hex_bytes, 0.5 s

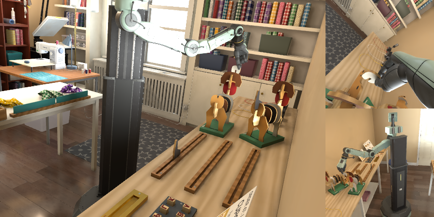R 557 225 1782, 15 97 -20, 58 8 81, 0, tips 19 46 148, 22 69 149, 8 54 76, -13 51 68. Base. Camera 632, 3 31 95, 99 -11 0

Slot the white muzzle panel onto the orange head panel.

8748FB92B80E859788FFF800800800800800800800800800800800800800800800
